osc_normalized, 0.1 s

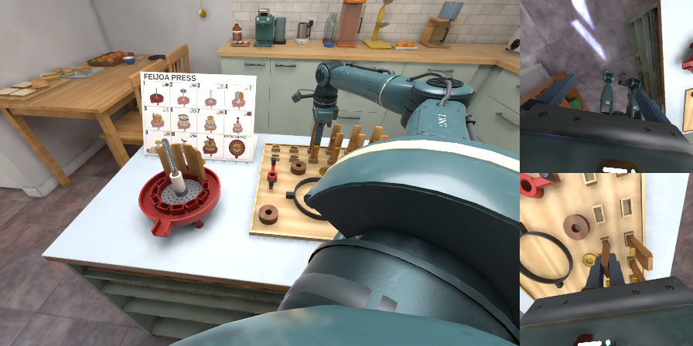R 349 -681 108, -1 -1 -100, 56 -83 0, 11. L 413 225 341, 0 0 -100, 0 -100 0, 110. Base. Head -50 41. Camera 84 -64 511, 49 -58 -66, -76 -65 0

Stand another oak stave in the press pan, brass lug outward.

[-0.004, 0.005, 0.044, 0.000, 0.000, 0.000, 0.89, 0.000, 0.000, 0.000, 0.000, 0.000, 0.000, -1.00, 0.000, 0.000, 0.000, 0.000, 0.000]
